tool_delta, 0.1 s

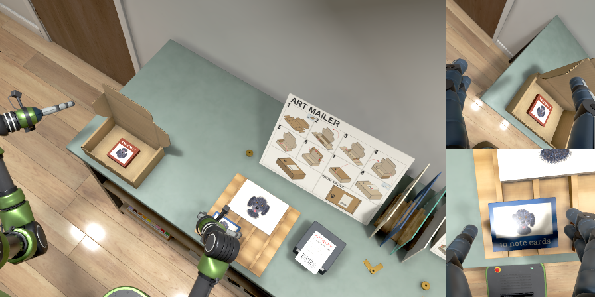R -11 1353 389, 24 91 33, 82 0 -58, 115, tips 0 -66 145, 12 65 147, -12 66 147. L -556 1187 730, 31 67 67, 92 -40 -2, 126, tips 0 75 145, 12 -74 146, -12 -74 146. Base. Camera 2207, 0 90 44, 100 0 0

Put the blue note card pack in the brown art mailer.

R491500520500496500500t500501500i500500500m500500500 L500500500t500499500i500500500m500501500 B500500500
